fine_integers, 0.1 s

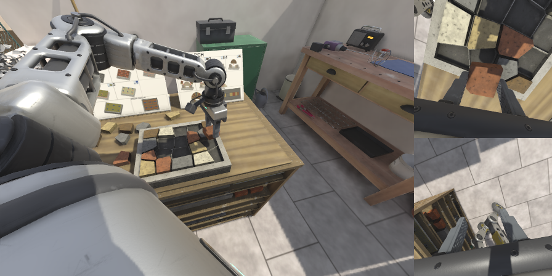R 345 -383 208, 0 0 -100, -72 -70 1, 58. L 422 265 130, 0 0 -100, 48 88 0, 51. Base. Head 37 47. Camera 103 48 495, 54 41 -73, 60 -80 0
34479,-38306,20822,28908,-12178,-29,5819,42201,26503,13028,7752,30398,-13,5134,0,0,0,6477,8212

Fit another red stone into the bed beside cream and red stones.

34478,-38325,20796,28899,-12175,-30,5819,40781,32688,12528,8959,30136,70,4138,0,-1,0,6471,8212
